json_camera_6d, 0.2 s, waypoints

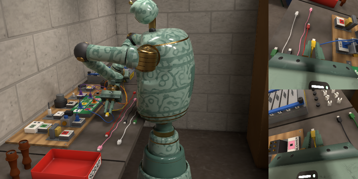R -69 -67 2069, 21 35 91, 97 3 -23, 15. L -139 117 1511, -16 84 -52, -97 -5 22, 15. Base. Camera 641, -4 -95 -31
{"right": {"position": [-0.069, -0.067, 2.069], "rotation": [0.108, -0.935, 0.338, 0.972, 0.028, -0.233], "gripper": 0.015}, "left": {"position": [-0.139, 0.117, 1.511], "rotation": [-0.160, -0.544, -0.824, -0.975, -0.046, 0.219], "gripper": 0.015}, "base": [0.000, 0.000, 0.000]}

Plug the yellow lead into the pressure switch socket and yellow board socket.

{"right": {"position": [-0.107, -0.101, 2.055], "rotation": [0.146, -0.850, 0.506, 0.973, 0.030, -0.231], "gripper": 0.000}, "left": {"position": [-0.158, 0.075, 1.517], "rotation": [-0.182, -0.374, -0.909, -0.975, -0.049, 0.216], "gripper": 0.000}, "base": [0.000, 0.000, 0.000]}
